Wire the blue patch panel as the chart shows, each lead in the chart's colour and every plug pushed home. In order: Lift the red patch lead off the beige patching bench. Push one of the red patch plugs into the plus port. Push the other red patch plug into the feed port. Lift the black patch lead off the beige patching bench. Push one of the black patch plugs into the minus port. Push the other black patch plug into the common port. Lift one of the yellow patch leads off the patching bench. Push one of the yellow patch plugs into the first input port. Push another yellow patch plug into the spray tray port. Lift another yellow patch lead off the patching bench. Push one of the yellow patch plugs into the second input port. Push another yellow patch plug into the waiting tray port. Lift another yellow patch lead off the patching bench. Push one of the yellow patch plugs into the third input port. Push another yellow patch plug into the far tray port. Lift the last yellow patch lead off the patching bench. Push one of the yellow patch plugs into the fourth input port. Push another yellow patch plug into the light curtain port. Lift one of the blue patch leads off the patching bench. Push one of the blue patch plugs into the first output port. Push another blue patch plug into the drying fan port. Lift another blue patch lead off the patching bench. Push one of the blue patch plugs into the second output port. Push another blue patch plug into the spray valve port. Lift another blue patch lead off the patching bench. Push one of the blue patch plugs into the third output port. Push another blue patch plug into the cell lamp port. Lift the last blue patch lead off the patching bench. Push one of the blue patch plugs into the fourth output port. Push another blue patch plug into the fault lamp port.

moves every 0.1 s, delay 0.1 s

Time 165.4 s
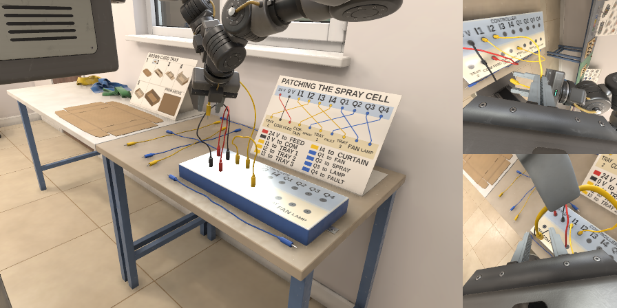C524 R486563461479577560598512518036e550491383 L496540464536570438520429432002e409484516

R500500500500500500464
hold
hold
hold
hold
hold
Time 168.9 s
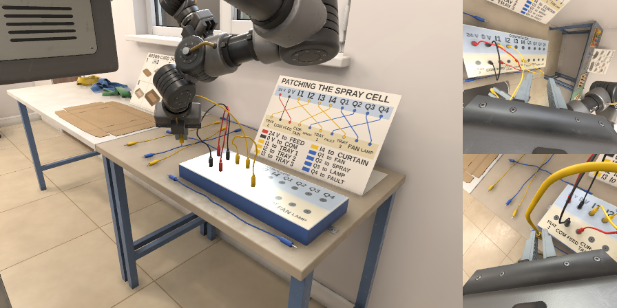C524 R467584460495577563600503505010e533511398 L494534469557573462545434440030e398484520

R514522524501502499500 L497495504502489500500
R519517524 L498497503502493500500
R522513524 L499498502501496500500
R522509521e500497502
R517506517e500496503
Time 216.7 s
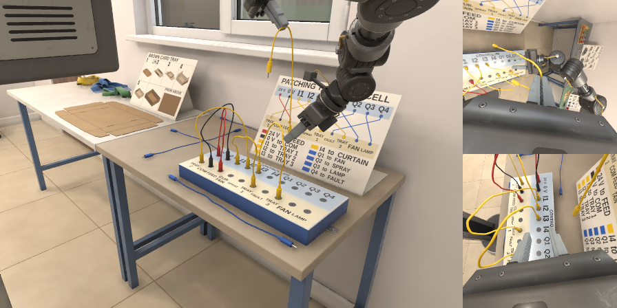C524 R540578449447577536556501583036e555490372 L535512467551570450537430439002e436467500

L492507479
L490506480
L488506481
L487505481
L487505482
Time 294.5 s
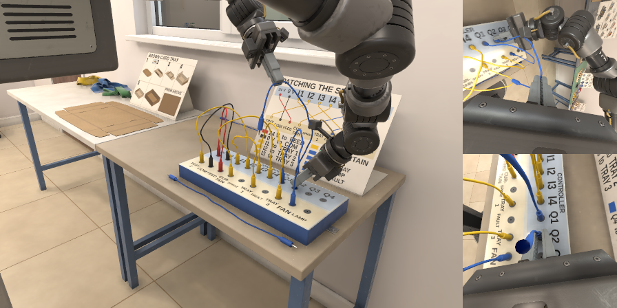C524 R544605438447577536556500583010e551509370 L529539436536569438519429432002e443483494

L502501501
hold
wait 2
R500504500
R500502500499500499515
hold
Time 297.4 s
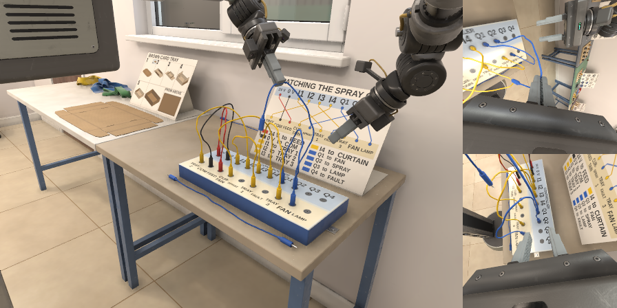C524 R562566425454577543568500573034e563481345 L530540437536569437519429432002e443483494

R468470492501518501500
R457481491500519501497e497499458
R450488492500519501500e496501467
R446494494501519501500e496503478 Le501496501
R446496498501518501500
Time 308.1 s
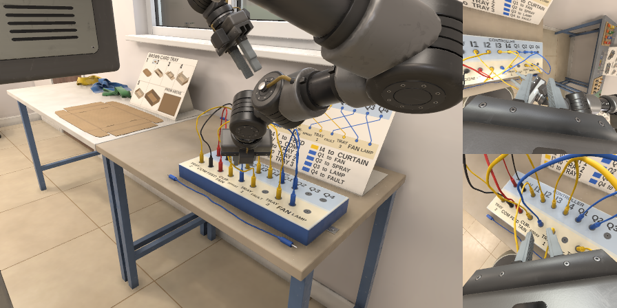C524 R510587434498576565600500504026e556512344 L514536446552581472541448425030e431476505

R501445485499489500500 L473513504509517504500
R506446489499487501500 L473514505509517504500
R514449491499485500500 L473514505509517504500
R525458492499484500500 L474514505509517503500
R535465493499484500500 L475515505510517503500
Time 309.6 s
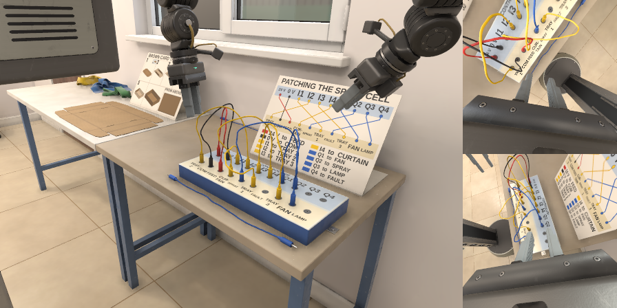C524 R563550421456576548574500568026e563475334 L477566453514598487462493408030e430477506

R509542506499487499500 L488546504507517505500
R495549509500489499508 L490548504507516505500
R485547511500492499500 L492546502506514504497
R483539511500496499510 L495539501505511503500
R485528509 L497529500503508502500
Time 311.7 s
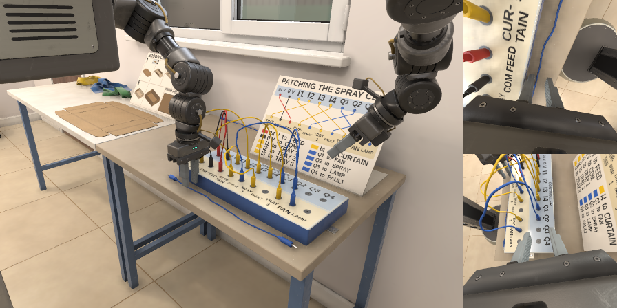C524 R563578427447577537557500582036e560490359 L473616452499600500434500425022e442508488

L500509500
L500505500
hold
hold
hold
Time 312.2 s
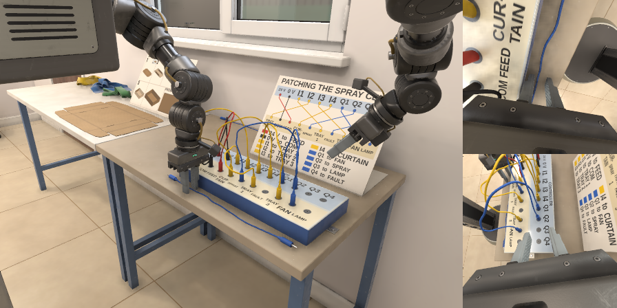C524 R563578427447577537557500582036e560490359 L473620452500600500434500425022e441512487

hold
hold
hold
hold
L500501500500500500478
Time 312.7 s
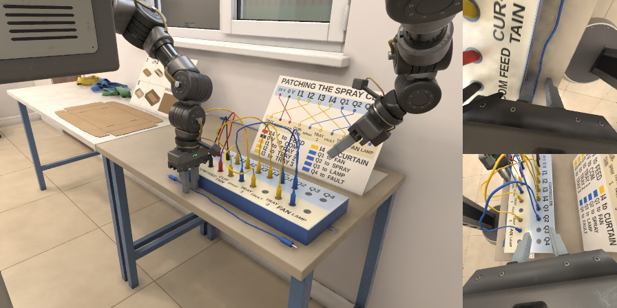C524 R563578427447577537557500582036e560490359 L473620452500600500434500425022e441512487

hold
hold
hold
hold
hold
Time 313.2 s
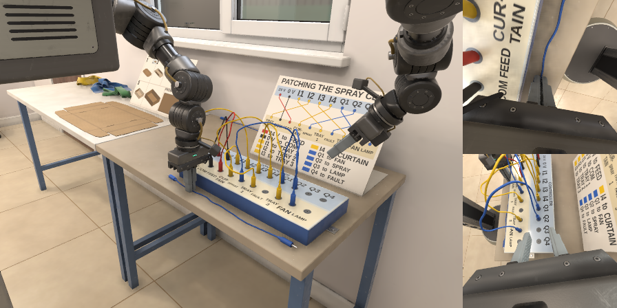C524 R563578427447577537557500582036e560490359 L473620452500600500434500425002e441512487

L500497500
L500492500
L500481500
L499470499
L500458497500499500500
L500452495499498500500
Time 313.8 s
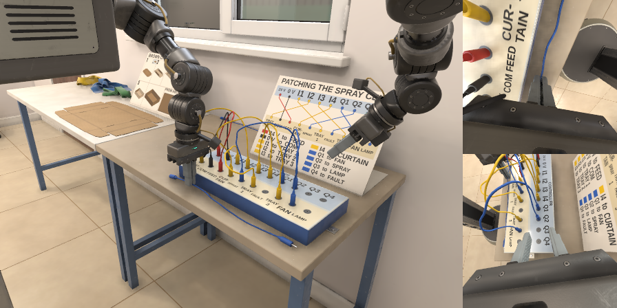C524 R563578427447576537557500582036e560490359 L473613451500600500434500425002e441507489

L501448490498496499500
L500448486498495498500
L500449481498494498500
L501451478497492497500
L502453475496491497500
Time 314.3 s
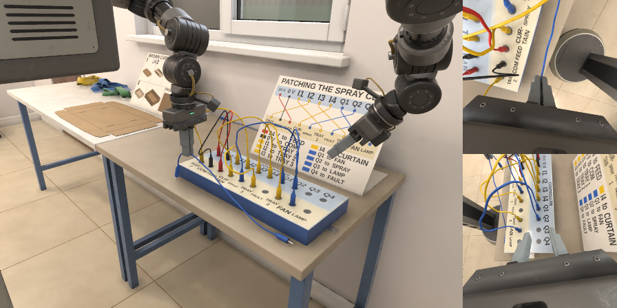C524 R563578427447577537557500582036e560490359 L473585445504600497441500420002e443488493

L503454475496491497500e508469495
L505454474496491497500
L508455474496491497500
L510455474496490496500
L512455475496490496500e509461485
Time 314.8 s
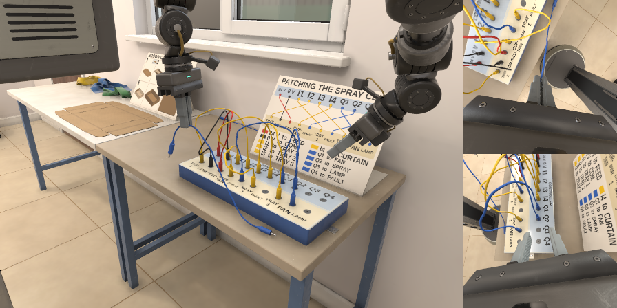C524 R563578427447576537557500582036e560490359 L476561432511599492455498411002e447472490

L514455475496489496500e507453485
L516455475495489496500e505458484
L517455475495489495500e503466485
L518456475495489495500
L518457477495489495500
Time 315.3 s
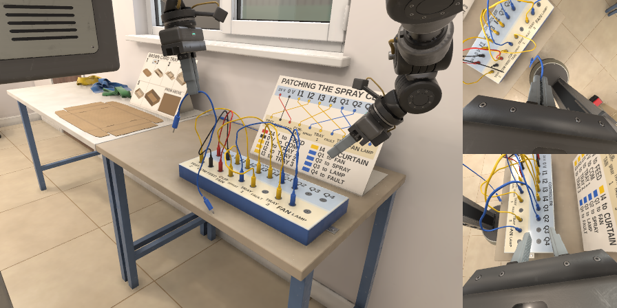C524 R563578427447576537557500582036e560490359 L483540420520597488471494405002e450455483

L519455477495489495500
L520454479494488495500
L520453480493487495500
L520453484492486495500
L520452487491485494500
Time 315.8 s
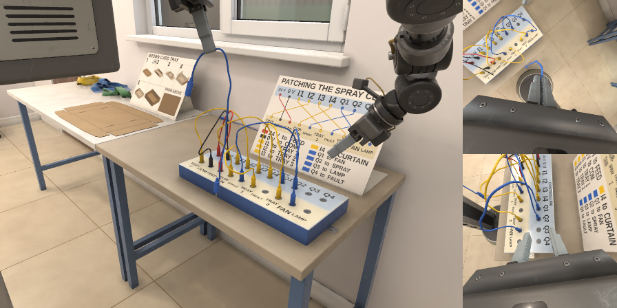C524 R563578427447576537557500582036e560490359 L493518409531594484490486401002e450442476

L520453491490485494500
L520452493489484494500
L520453495489484494500
L520454496489484494500
L520454497488484493500
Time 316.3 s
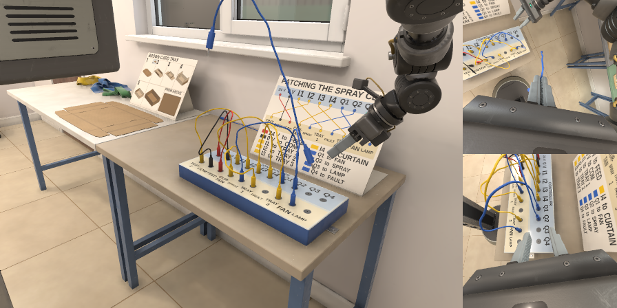C524 R563578427447577537557500582036e560490359 L503493404545587479515469406002e446432474

L520454498488484493500e490483497
L520455499488485494500
L520456500489485494500
L522459502488484494500
L524462505488484493500
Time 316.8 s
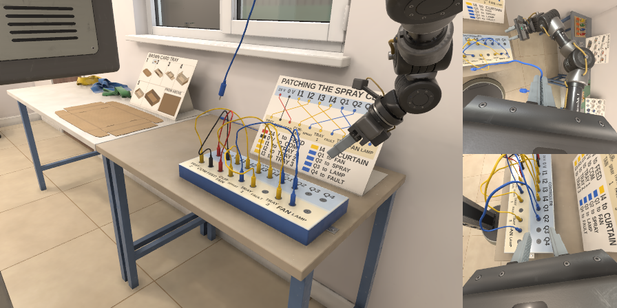C524 R563578427447577537557500582036e560490359 L514468403562575477536447424002e441423471

L526467511488484493500
L527472516489484494500
L529477521489484494500
L531482524488484494500
L534488528488484493500
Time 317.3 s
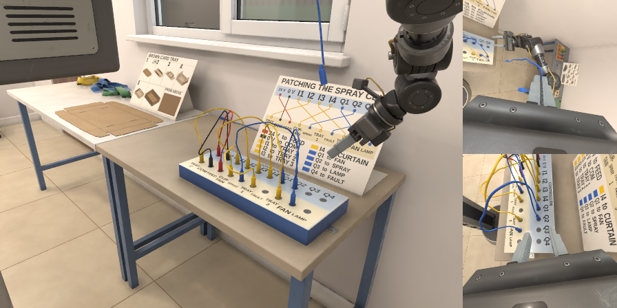C524 R563578427447577537557500582036e560490359 L527454409574565481547431446002e441422470

L536493531489484493500
L536501533489484494500
L535509531489485494500
L532521527491488495500
L529531521493490496500
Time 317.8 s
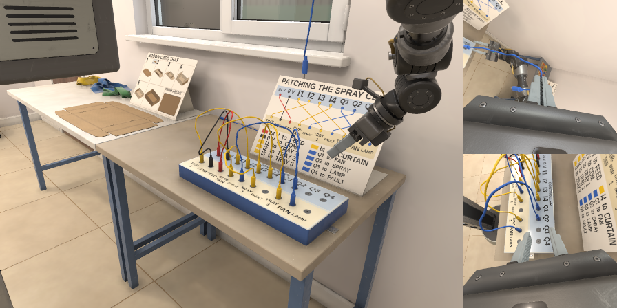C524 R563578427447577537557500582036e560490359 L545452425584554491551417475002e445429473

L523542514496493497500e512530508
L517550507497496498500e511533509
L510552502e510535509
L506551499e510539508
L503547496
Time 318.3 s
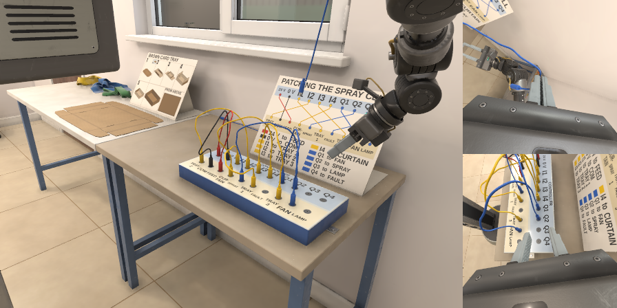C524 R563578427447577537557500582036e560490359 L556474431587550496549414488002e451445477

L502543494
L500541492
L498538491
L496536490
L495535490
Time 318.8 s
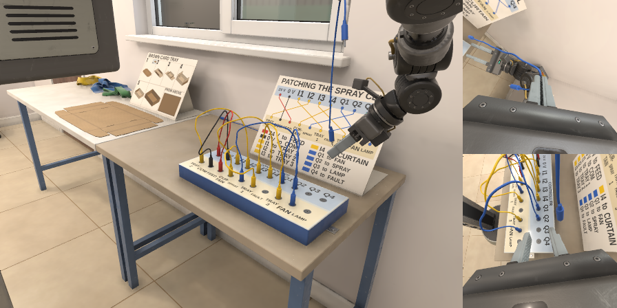C524 R563578427447577537557500582036e560490359 L557496428587550496549414487002e454461478

L495532491
L496527492e504514498
L497519494
L498513495
L499506498
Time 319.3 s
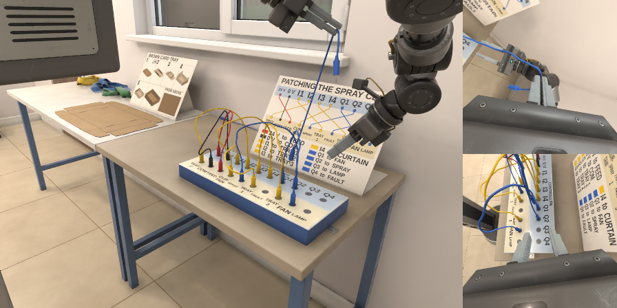C524 R563578427447577537557500582036e560490359 L555511424587550496549414487002e456470478

hold
hold
hold
hold
hold
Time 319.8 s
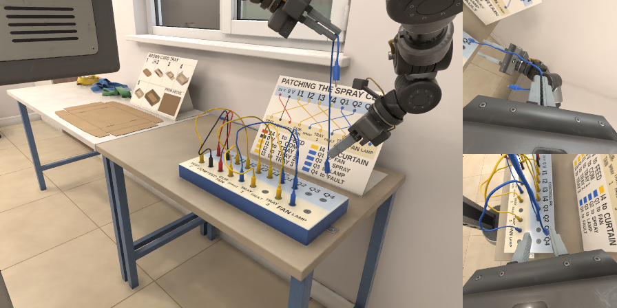C524 R563578427447577537557500582036e560490359 L555512424587550496549414487002e456471478

hold
hold
hold
hold
hold
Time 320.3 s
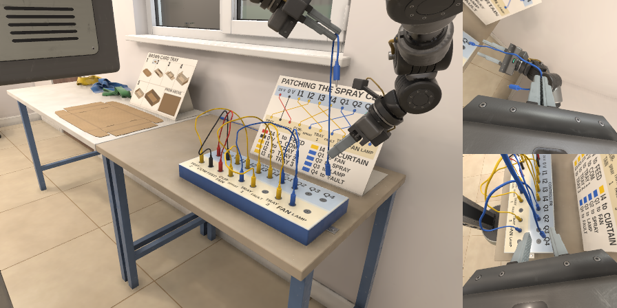C524 R563578427447577537557500582036e560490359 L555512424587550496549414487002e456471478

hold
hold
hold
hold
hold
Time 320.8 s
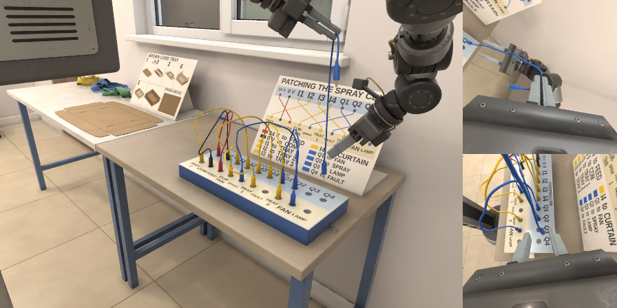C524 R563578427447577537557500582036e560490359 L555512424587550496549414487002e456471478

hold
hold
hold
hold
hold
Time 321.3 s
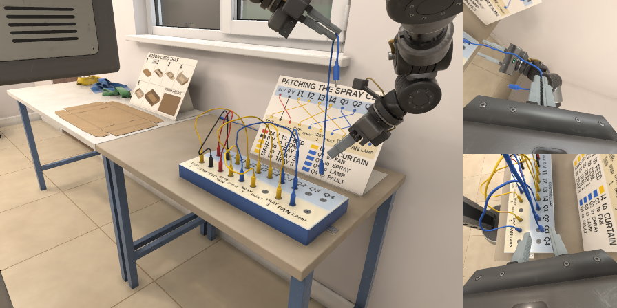C524 R563578427447577537557500582036e560490359 L555512424587550496549414487002e456471478

hold
hold
hold
hold
hold
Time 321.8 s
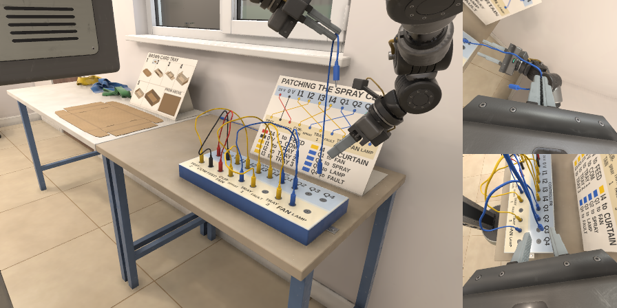C524 R563578427447577537557500582036e560490359 L555512424587550496549414487002e456471478

hold
hold
hold
hold
hold
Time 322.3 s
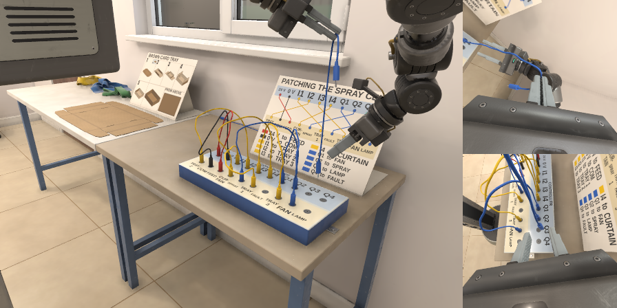C524 R563578427447577537557500582036e560490359 L555512424587550496549414487002e456471478

hold
hold
R498502501500500499500
R497506502501500497500
R495511503501500496500
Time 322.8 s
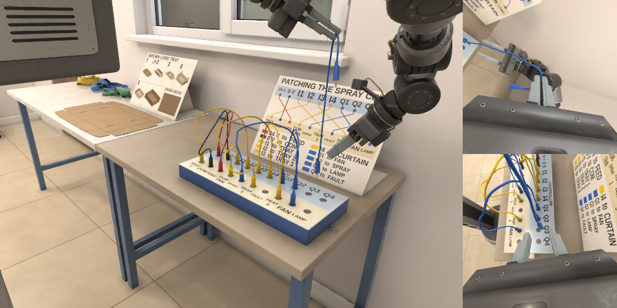C524 R562579428448577537557499582036e560490359 L555512424587550496549414487002e456471478

R493514504501500495500
R490517506501500496500
R489518507501500497500e498508502
R490518508501500498500
R492514507
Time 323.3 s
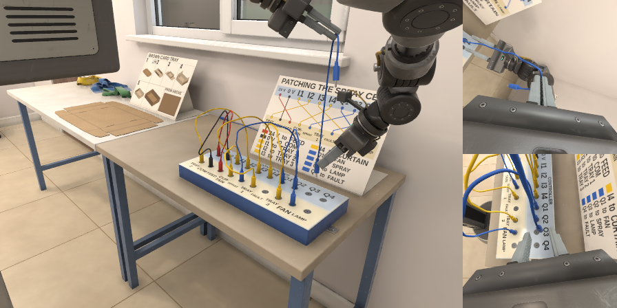C524 R558587431453580538556494583036e559494359 L555512424587550496549414487002e456471478

R494510505
R496506503
R498503502
hold
hold
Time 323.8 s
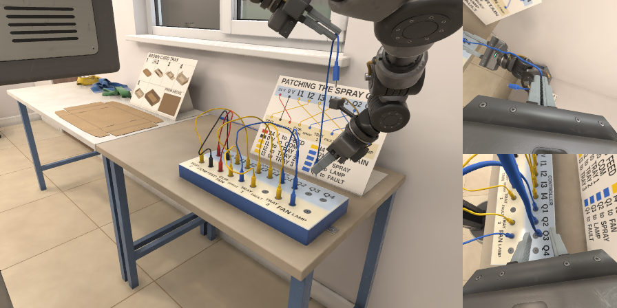C524 R556591432453580538556493582036e558497360 L555512424587550496549414487002e456471478

hold
R500499499500500500464
hold
hold
R499500500
hold
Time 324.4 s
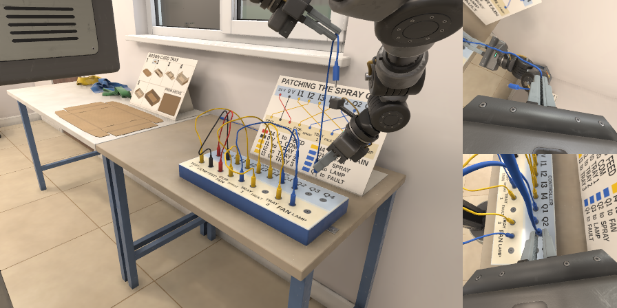C524 R556591432453580538556493582011e558497360 L555512424587550496549414487002e456471478

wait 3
R498501499499500501500 L498503499
R496504498499500502500 L496506499
R494508496498500503500 L493512499
R494512495498500504500 L490516499
R494515495498500504500 L488522498
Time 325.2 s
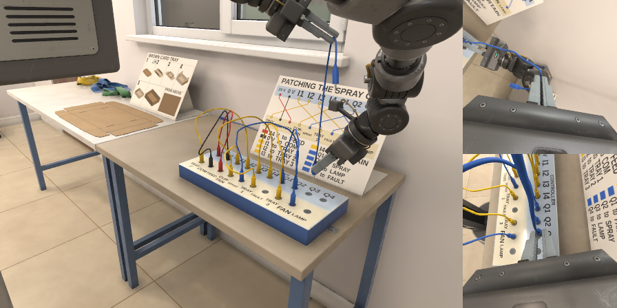C524 R554592431451579537556496583011e558498361 L553515423587550496549414487002e456473478

R494516497499500503500 L486524498
R496516498499500502500 L485526498
R499514499 L485525498
R500512500 L487523497e497512504
R500510500 L489519498e497509503
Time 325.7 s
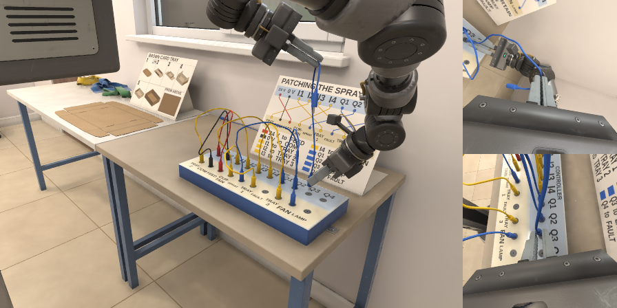C524 R552600430447577535556501583011e555504364 L546527422587550496549414487002e454481481

R500510500 L492514498e498507502
R500510500 L494510499
R500509500
R500508500
R500509500
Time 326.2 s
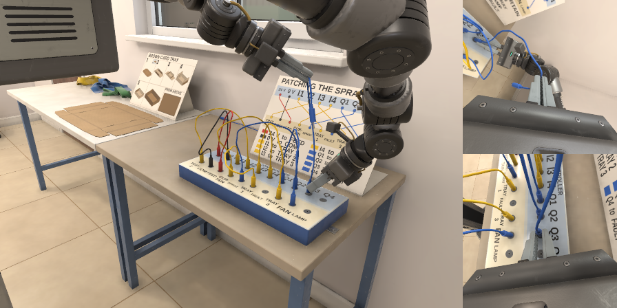C524 R552604430447577536556500583011e553508366 L542533421587550496549414487002e453484482

R500508500
R500506500
hold
hold
hold
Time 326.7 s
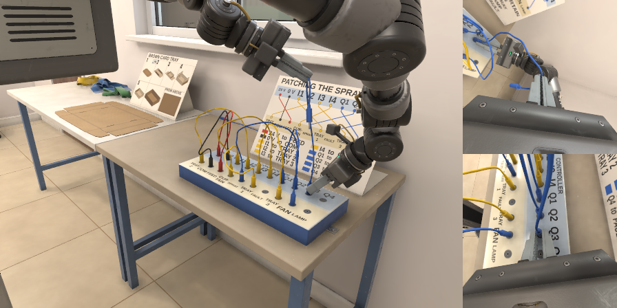C524 R552605430447577536556500583011e552509367 L542533421587550496549414487002e453484482

hold
L502502501
hold
L502501501
hold
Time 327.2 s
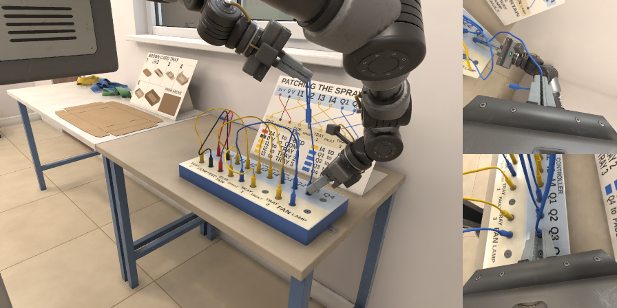C524 R552605430447577536556500583011e552509367 L543534422587550496549414487002e453484482

hold
R500503500
R500502500499500499515
R500501500
hold
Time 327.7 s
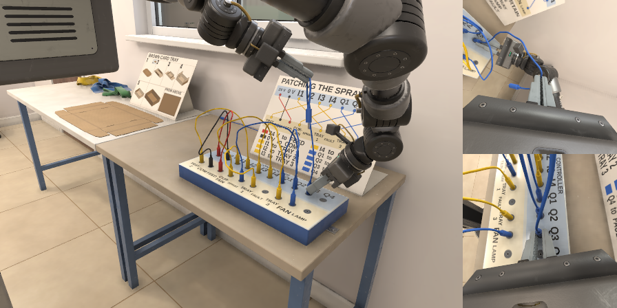C524 R552605430447577536556500583011e553509367 L543534422587550496549414487002e453484482

R499500500
hold
hold
hold
hold
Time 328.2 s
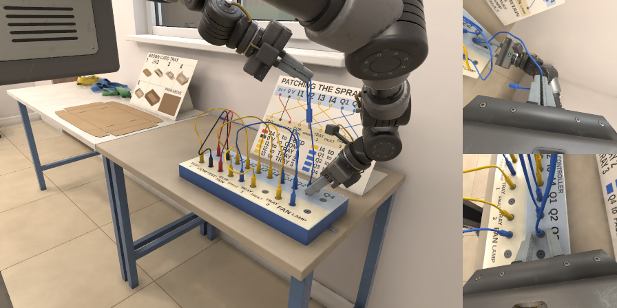C524 R552606430448578535556501583026e553508367 L543534422587550496549414487002e453484482

R502496498
R505491496500500500504
R511484493
R516477490
R521468486
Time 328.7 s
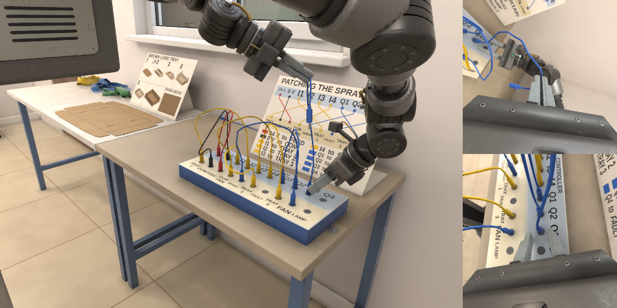C524 R555601428448578535556500583030e555504364 L543534422587550496549414487002e453484482

R524462483500500500504
R525457483500501500500
R524453484500502500500
R519450487500504501500
R516447490500506501500
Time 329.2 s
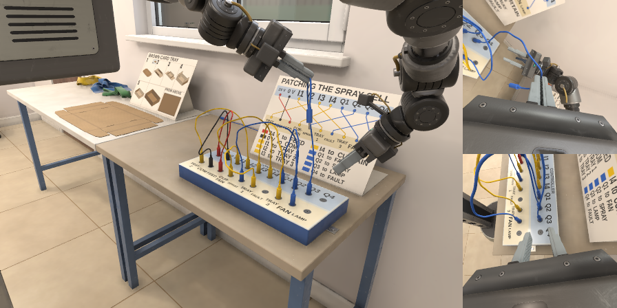C524 R566583420449578536558500582034e560492356 L543534422587550496549414487002e453484482

R511445493500508500500e508464470
R507445495500509500505e505466468
R501446494500511500500e502470462
R495451490500513501500
R487458484501515501500
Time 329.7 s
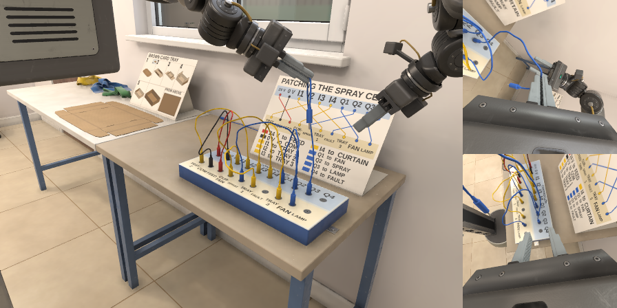C524 R571553416456578545571500570039e563473334 L543534422587550496549414487002e453484482

R479469478501517501497
R472479474501518500500
R466486473500519500500
R462492476500519501500
R461496481501519501500
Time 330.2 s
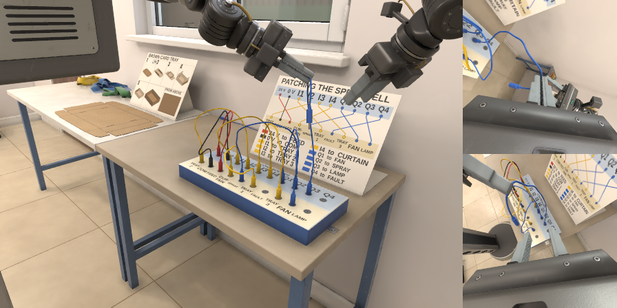C524 R561541405470577556588499548036e559473309 L543534422587550496549414487002e453484482

R464498489501517501500
R470498497500514500500
R479499502500510501500
R486500505500506501500e501498502
R494500504500503500500e502498502
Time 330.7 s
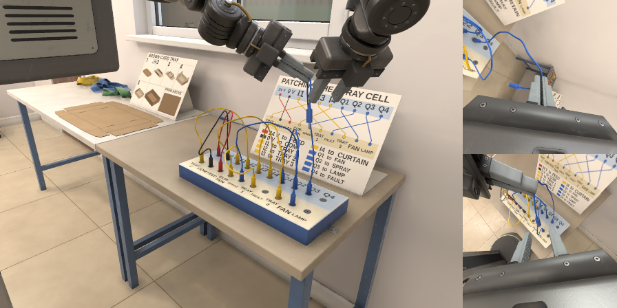C524 R544539401487577563598500521036e553475296 L543534422587550496549414487002e453484482

Re501497502
hold
R499499500
hold
R499500501499500500500
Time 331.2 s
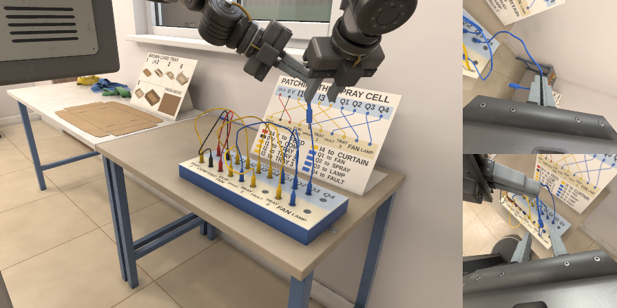C524 R543539401488577563598500518036e554474297 L543534422587550496549414487002e453484482

R500501502497500500500
R500502505494500499500
R500503508491500498500
R499505511488500498500
R499508513487500498500
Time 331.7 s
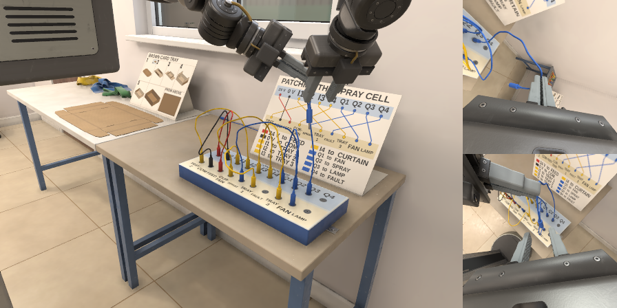C524 R543540403489581557598500519036e556472303 L543534421587550496549414487002e453484482

R499511514488500498500
R499515513490500498500
R498517511494500499500
R498518508
R498514506
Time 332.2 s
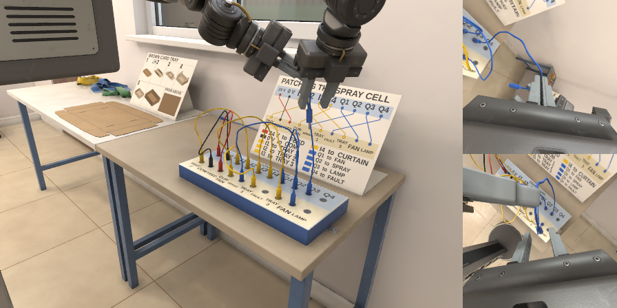C524 R542546410492591541598501519036e562469323 L543534422587550496549414487002e453484482

R499510504
R499505503
hold
hold
R500500500
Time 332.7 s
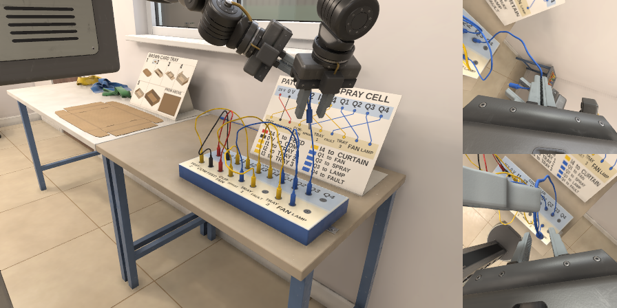C524 R542551412492591541598501519036e562472326 L543534422587550496549414487002e453484482

L500500500
R500500500499500500464
hold
hold
hold
hold
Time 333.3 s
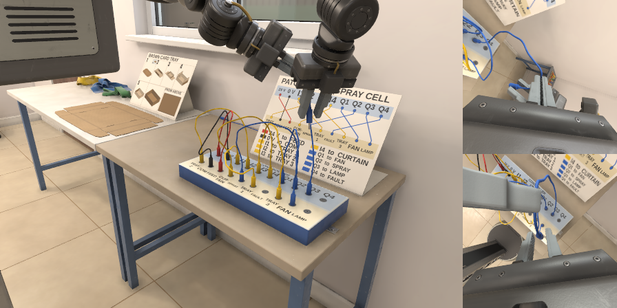C524 R542551412492591540598501519016e562471326 L543534422587550496549414487002e453484482

hold
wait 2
L499500500500500500528
hold
L500500500
hold
